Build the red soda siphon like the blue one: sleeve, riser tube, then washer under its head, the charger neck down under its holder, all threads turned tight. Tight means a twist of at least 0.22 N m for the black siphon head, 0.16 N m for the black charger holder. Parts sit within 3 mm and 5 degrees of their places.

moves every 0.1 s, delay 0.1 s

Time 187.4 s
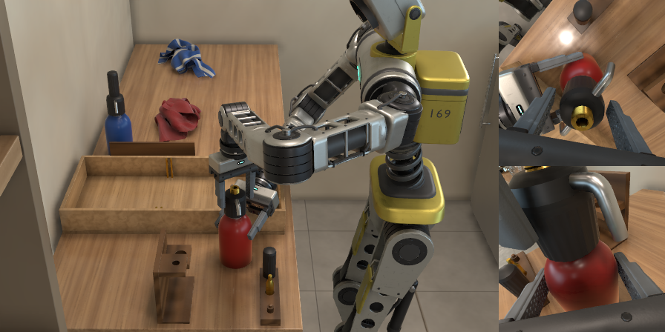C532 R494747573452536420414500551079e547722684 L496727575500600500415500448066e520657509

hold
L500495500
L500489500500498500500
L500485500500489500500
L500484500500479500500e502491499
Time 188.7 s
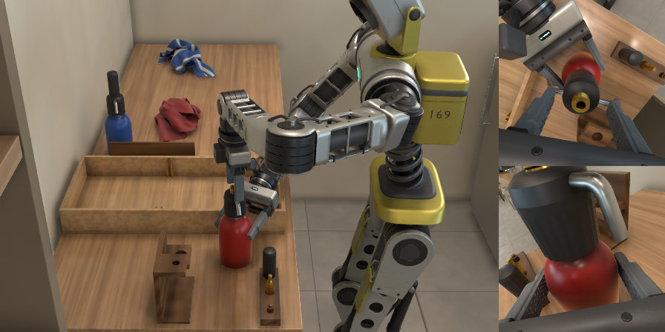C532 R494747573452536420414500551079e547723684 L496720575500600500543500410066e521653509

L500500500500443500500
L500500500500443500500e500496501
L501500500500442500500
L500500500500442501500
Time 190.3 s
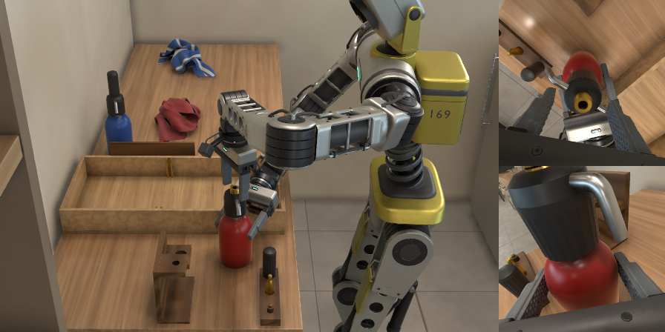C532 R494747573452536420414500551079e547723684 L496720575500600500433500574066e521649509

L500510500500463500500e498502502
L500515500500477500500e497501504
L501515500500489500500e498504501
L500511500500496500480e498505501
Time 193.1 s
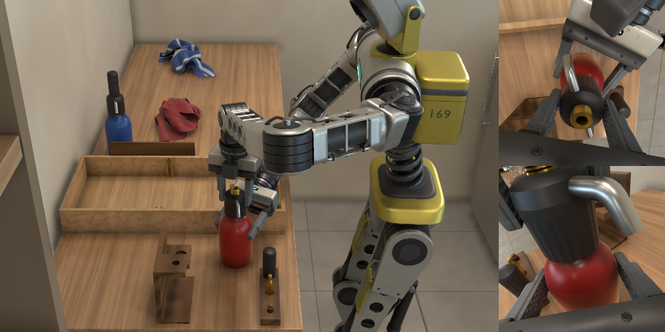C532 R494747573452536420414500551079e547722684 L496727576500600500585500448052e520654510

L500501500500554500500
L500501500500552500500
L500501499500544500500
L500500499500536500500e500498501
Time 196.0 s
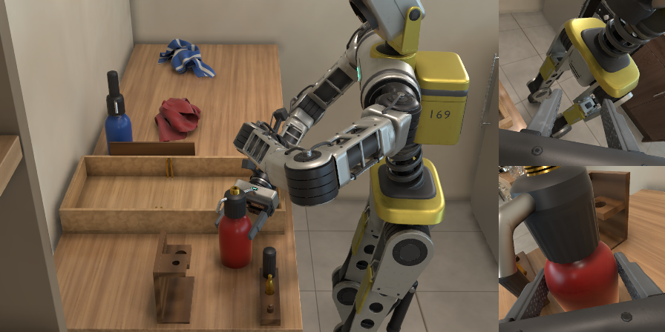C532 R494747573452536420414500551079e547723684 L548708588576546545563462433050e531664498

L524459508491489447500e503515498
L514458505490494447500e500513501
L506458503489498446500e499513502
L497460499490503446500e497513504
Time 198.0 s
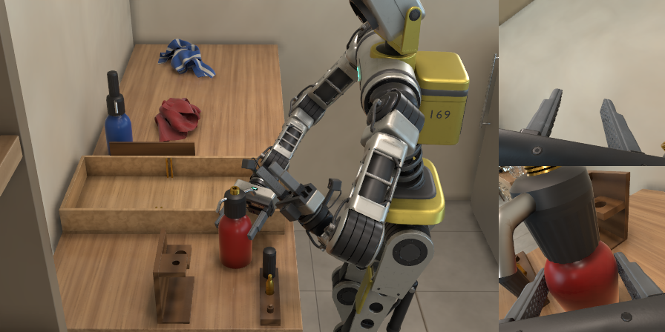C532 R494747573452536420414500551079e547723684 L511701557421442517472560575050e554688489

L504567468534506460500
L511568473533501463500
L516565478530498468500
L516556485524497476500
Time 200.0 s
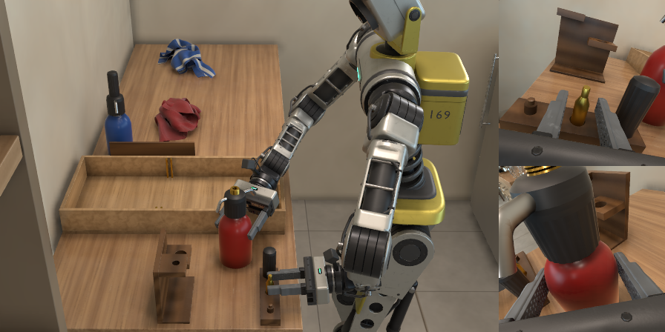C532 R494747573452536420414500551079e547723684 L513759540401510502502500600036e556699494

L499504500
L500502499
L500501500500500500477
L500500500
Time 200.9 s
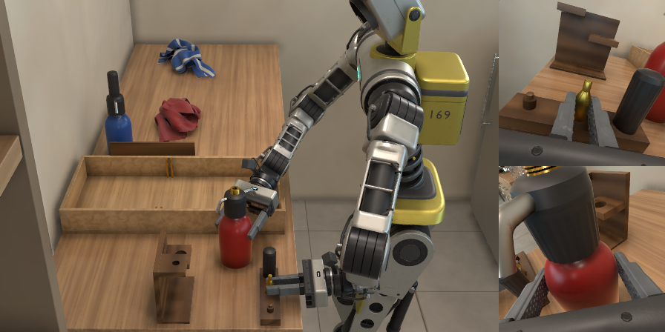C532 R494747573452536420414500551079e547723684 L513760540401510502501500600017e556700494

hold
L500499500
L500496500
L500492500
L500485500
L500477501
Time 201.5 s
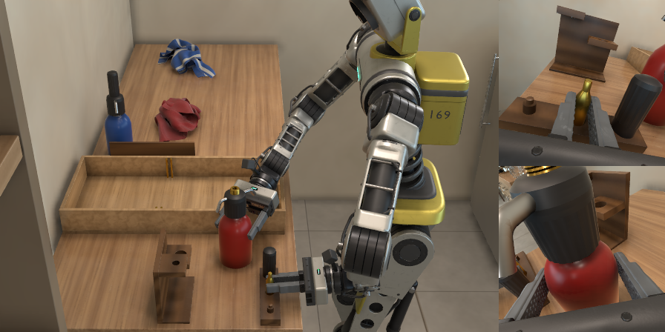C532 R494747573452536420414500551079e547723684 L513757540401510501501500600017e556697493

L497468503498501501500e501479490
L494461506496503501500
L489455508489508502500
L485452509480513505500
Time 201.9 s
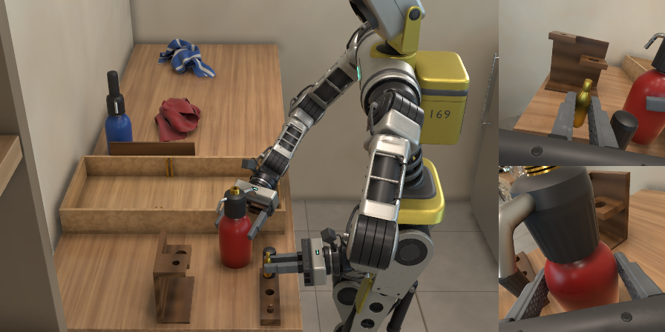C532 R494747573452536420414500551079e547723684 L510741542401510506507508599017e559686487

L481452509470518508500
L479454509462523511500
L482458511458526516500
L486464515457526520500
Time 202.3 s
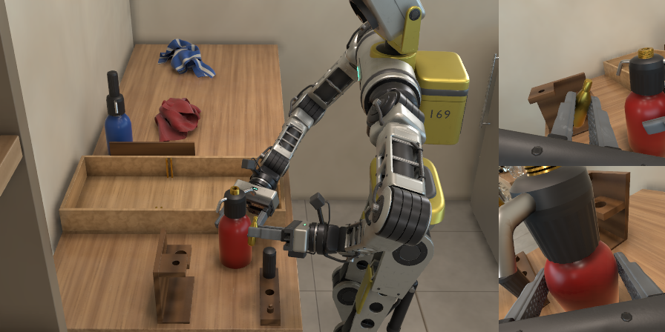C532 R494747573452536420414500551079e547723684 L502721547406503534529559575017e570666482

L491470522458525524500
L497475527460525527500
L500481530462524531500
L501486530465523535500
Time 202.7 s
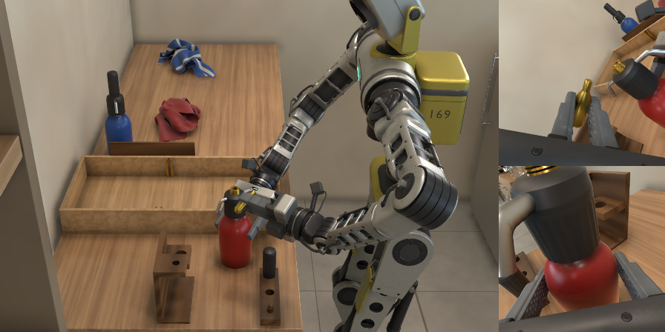C532 R494747573452536420414500551079e547723684 L500710558425499566512598516017e575661481

L500491527469523538500
L498495523472522541500
L496497521476521544500
L495498519480521545500
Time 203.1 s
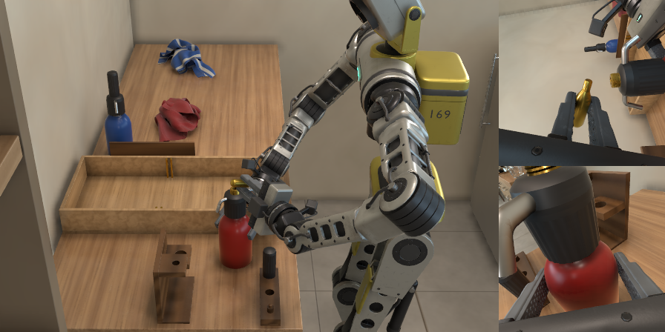C532 R494747573452536420414500551079e547723684 L499707568453493588451585481017e567666482

L495499518484520547500
L495499517488519548500e467518509
L496500515491517544500
L496500512494515538500
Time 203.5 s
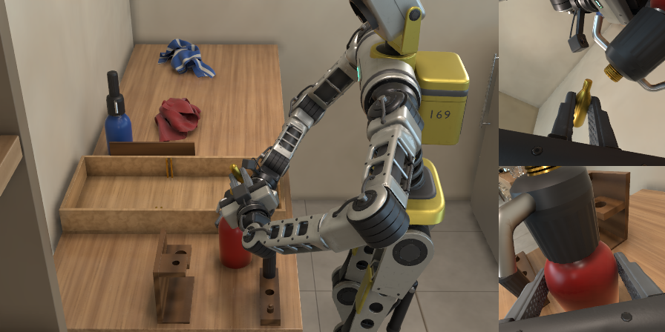C532 R494747573452536420414500551079e547723684 L497706575487489599405529490017e554674486

L498500508497511527500
L498500505499506517500
L499500502500503508500
L500500501
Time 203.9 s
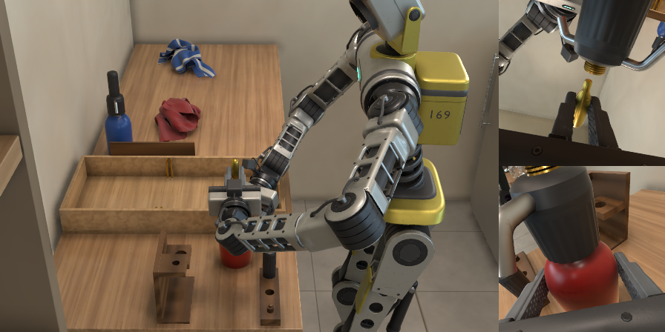C532 R494747573452536420414500551079e547723684 L496707578501490599400500501017e548677489

L500499500500500500500
hold
L501500500
L501501500
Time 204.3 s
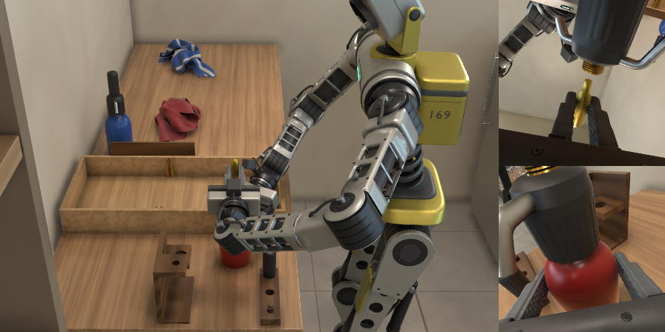C532 R494747573452536420414500551079e547723684 L496706578502490599400500502017e548677489

L500503500
L500505500
L500507500
L500508500
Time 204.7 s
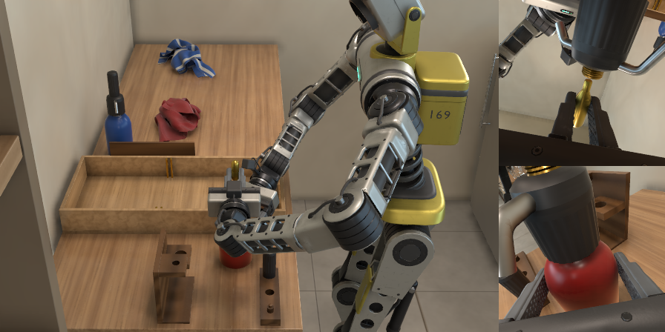C532 R494747573452536420414500551079e547723684 L496709578501490599400500501017e547678489

L500508500
L500507500
L500507500500500500500
L500504500
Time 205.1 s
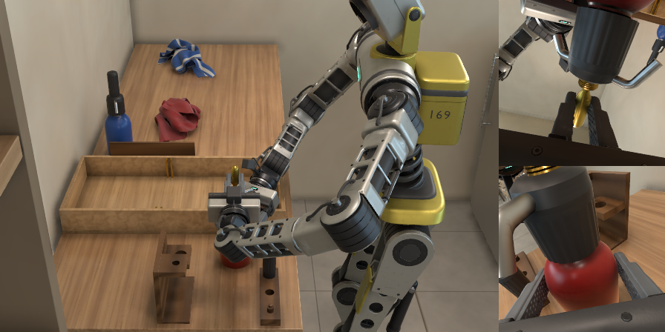C532 R494747573452536420414500551079e547723684 L496712578501490599400500501017e546679490

L501503501
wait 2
L500500500
hold
L500500500500500500519
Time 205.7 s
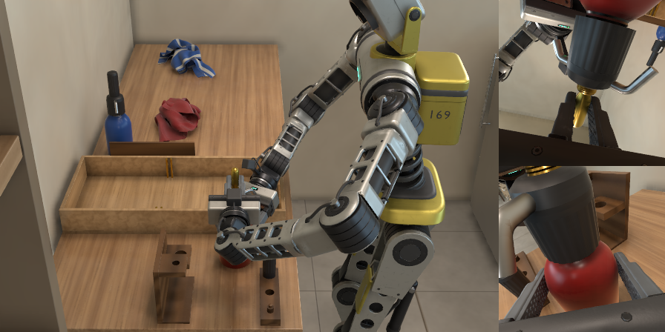C532 R494747573452536420414500551079e547723684 L496712578501490599400500501017e546680490

hold
hold
hold
hold
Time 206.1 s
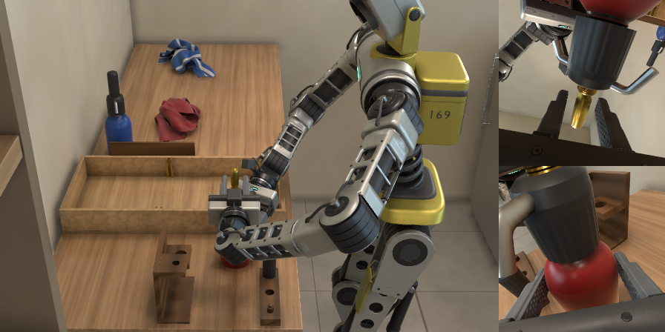C532 R494747573452536420414500551079e547723684 L496712578501490599400500501036e546680490

L500499497
L501498492
L502497485500501500500
L505495480500502501512
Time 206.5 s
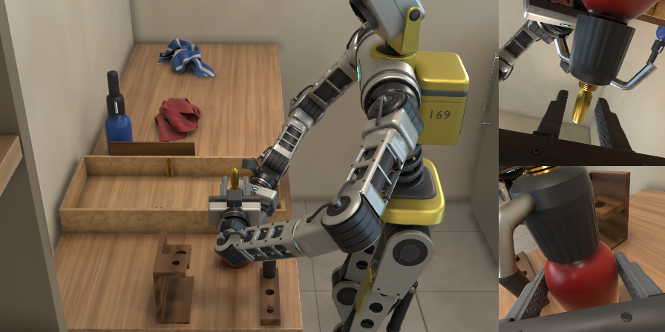C532 R494747573452536420414500551079e547723684 L496712574502490599400500502036e548679489

L515491478501507502500
L528487478501513503500
L544484484501522507500
L557485491499529511500
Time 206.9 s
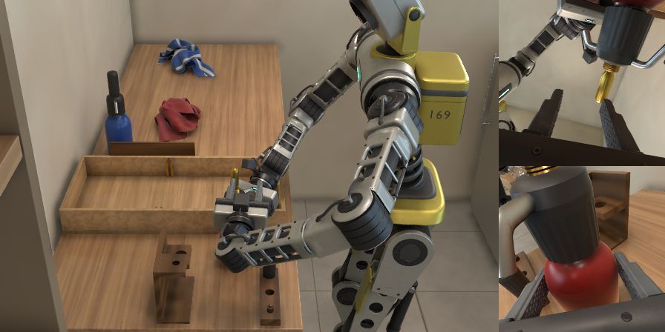C532 R494747573452536420414500551079e547723684 L508707566521489597402494521048e552675487

L561492497494532516500
L559501499489533522500
L548514499481528526500
L534525497474521529500
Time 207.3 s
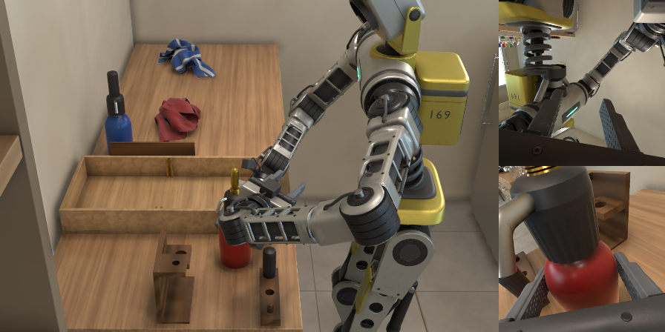C532 R494747573452536420414500551079e547723684 L532707564561517577426476563048e555671485

L515534495468512530500
L497539493464503530500
L481541490461496530500
L471540488460492530500e488498503
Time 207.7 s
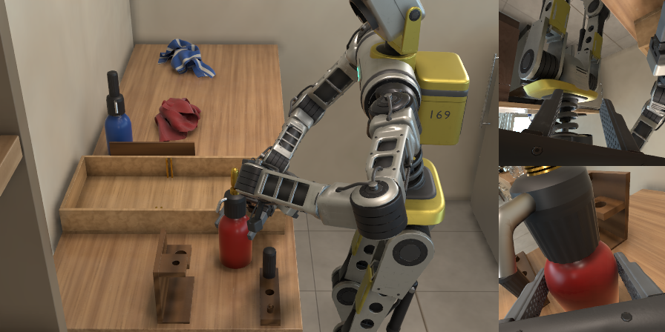C532 R494747573452536420414500551079e547723684 L532723561545576547441486580048e557668484

L465537488463490529500e478501507
L465533488467489526500
L471528489475490520500
L479523491483493514500
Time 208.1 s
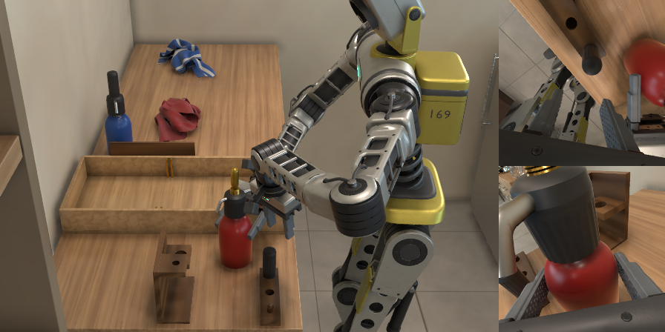C532 R494747573452536420414500551079e547723684 L519737557508599508433499574048e546670488

L489517494491497508500
L496511497497499504500
L500506499
hold
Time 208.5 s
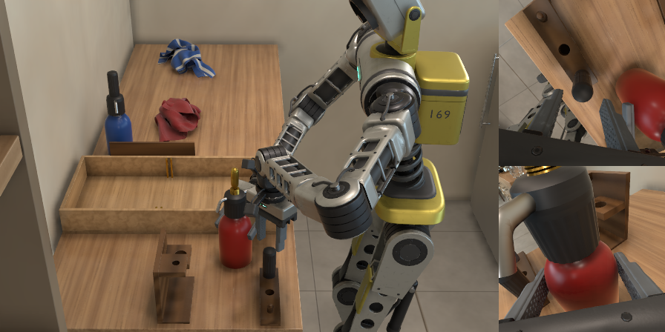C532 R494747573452536420414500551079e547723684 L516743555500600500430499572048e543672490

L500500500
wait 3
L500503500
L500506500
L500511500
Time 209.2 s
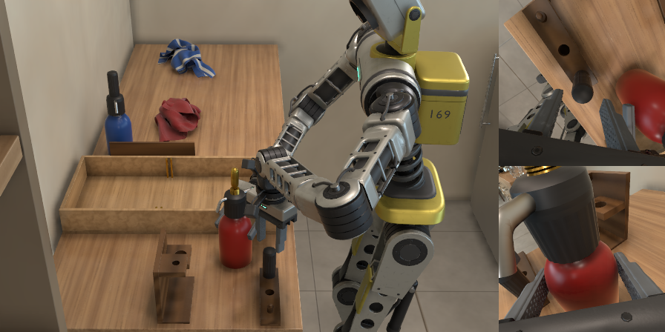C532 R494747573452536420414500551079e547723684 L515744555500600500430499572048e543673490

L500515501
L500518501
L500519500
L500516500
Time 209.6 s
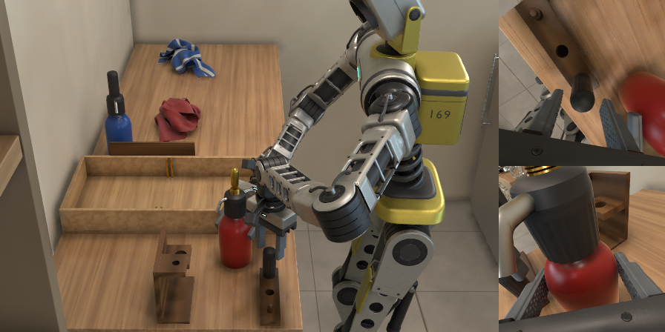C532 R494747573452536420414500551079e547723684 L515750555500600501431499572048e542676491

L500511500
L500507500
L500504500
hold
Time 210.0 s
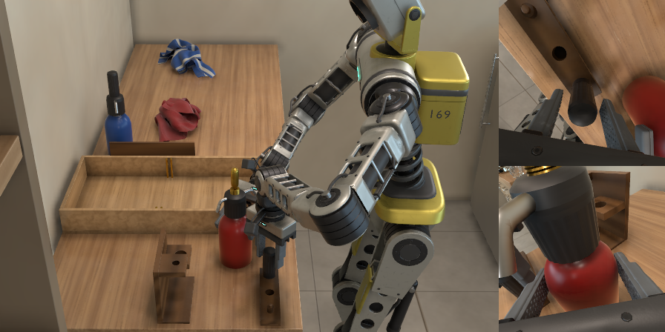C532 R494747573452536420414500551079e547723684 L515755555500600500431499572048e542677492

L500500500499500500473
hold
L500500500500500500500
hold
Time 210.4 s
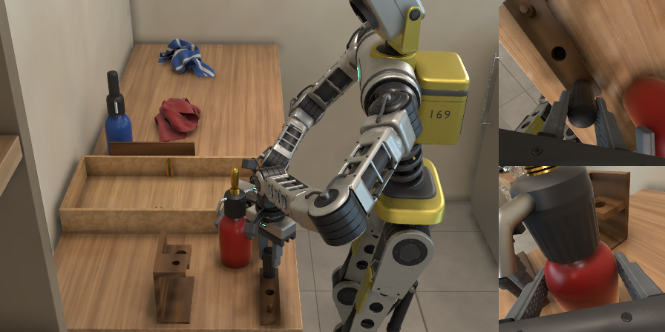C532 R494747573452536420414500551079e547723684 L515755555500600500431500572030e541677492

L500499500
L500496500
L500491500
L500485500
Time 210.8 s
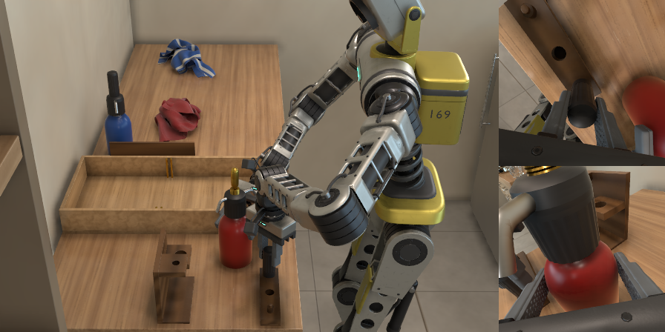C532 R494747573452536420414500551079e547723684 L515753555500600500430500572030e542677492

L499477500
L498467501500499500500e501486497
L496458502500497500500
L494450503500496500500
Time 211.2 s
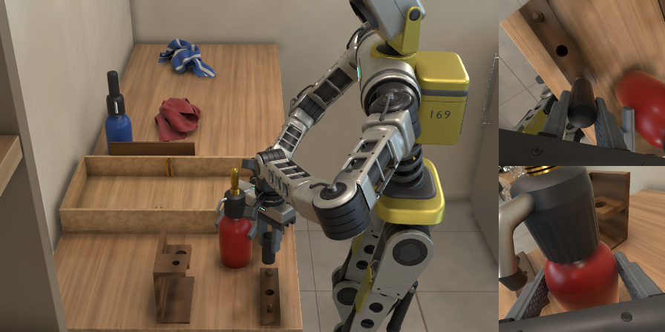C532 R494747573452536420414500551079e547723684 L514740556499600500429499570030e543671490

L493444504500496499500
L494440505500495499500
L495439506500493500500
Re500500499 L494440508500490500500e485479508
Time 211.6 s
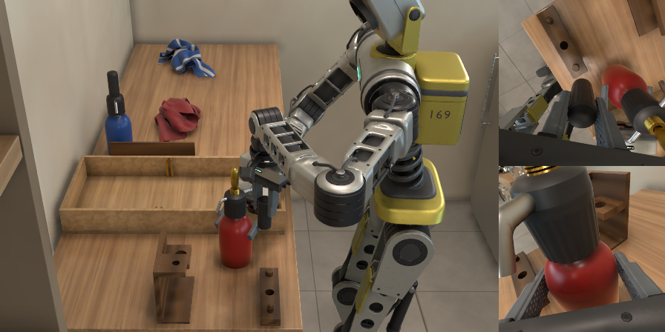C532 R494747573452536420414500551079e547723684 L512714558499600500424499565030e540665491

L491443512500487499500e480476513
L485452519500480499500e472481520
L478464525500472500500e468483526
L473479529500467500500
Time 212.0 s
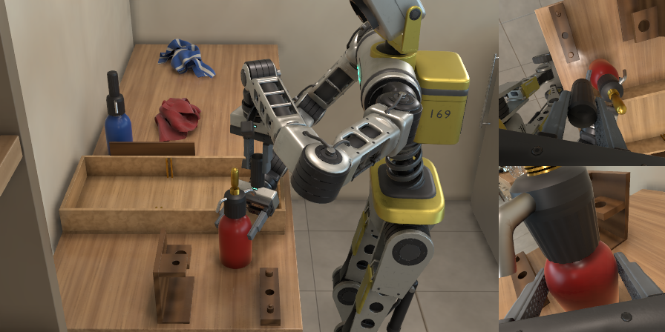C532 R494747573452536420414500551079e547723684 L506693565500600500408500540030e529656499

L472490529500467500500e473486528
L478497523500474500500e483484521
L485499515500483501500
L492500507501491501500
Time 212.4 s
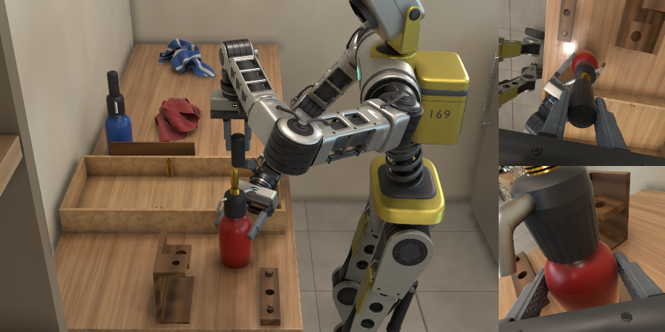C532 R494747573452536420414500551079e547723684 L496691575500600500400500502030e521650509

hold
hold
hold
L501501500
L501503500
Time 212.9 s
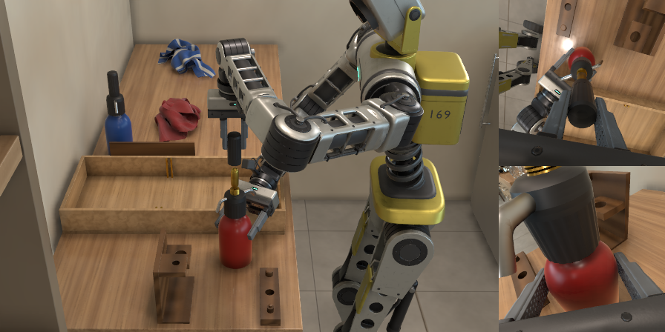C532 R494747573452536420414500551079e547723684 L495691576500600500400500499030e521650509

L500507500
L500510500
L501513500
L501516500
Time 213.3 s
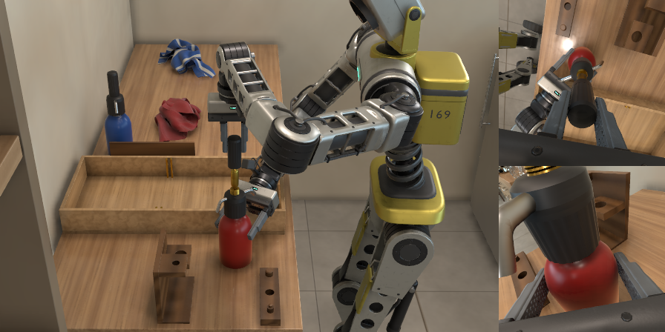C532 R494747573452536420414500551079e547723684 L496694576500600500400500499030e521652509

L500520500
L500522500
L500522500
L500520500
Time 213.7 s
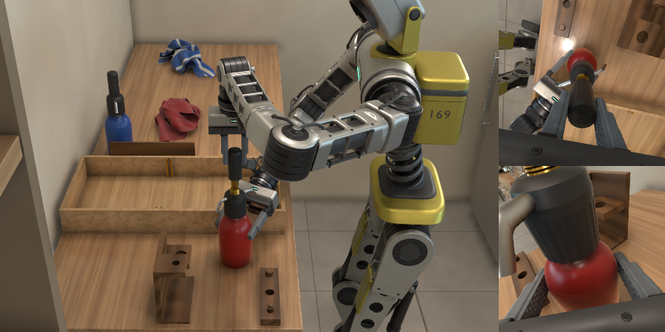C532 R494747573452536420414500551079e547723684 L496703576500600500400500499030e521656508

L500515500
L501510500
L500506500
L500504500
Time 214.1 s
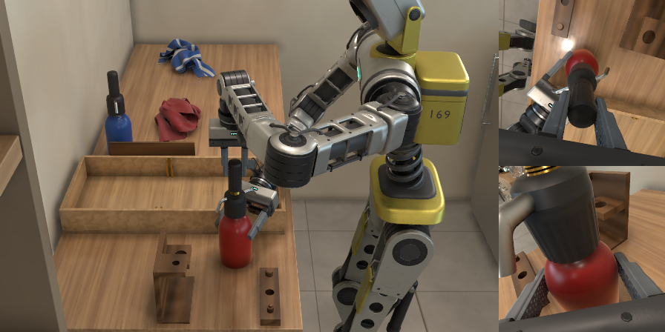C532 R494747573452536420414500551079e547723684 L496709576500600500400500499030e521658508

hold
hold
L500501500500509500500
L500501500500521500500
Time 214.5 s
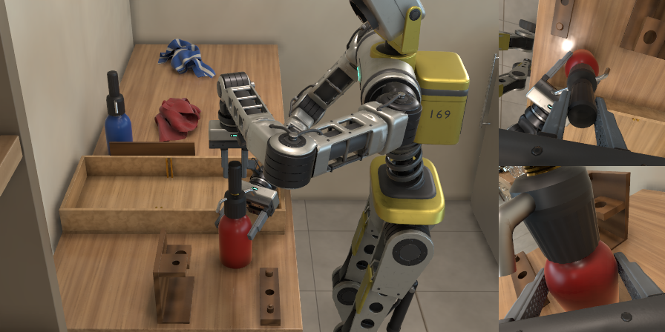C532 R494747573452536420414500551079e547723684 L496710576500600500400500501030e520658508

L501501500500536500500
L501501500500548500500e500500500
L500501500500554500500
L500501500500556500500
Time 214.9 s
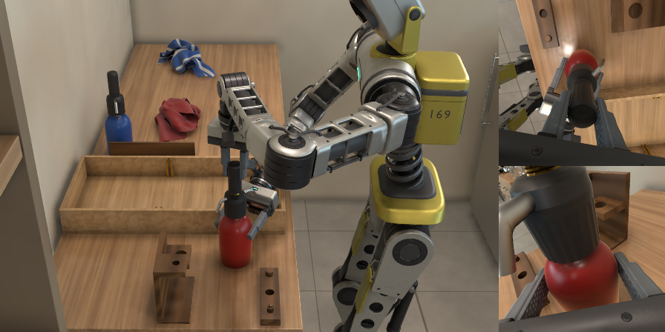C532 R494747573452536420414500551079e547723684 L496710576500600500417500555030e520659508

L500501500500556500500
L500501500500556500500
L500501500500556500500e501501498
L500501500500556500500
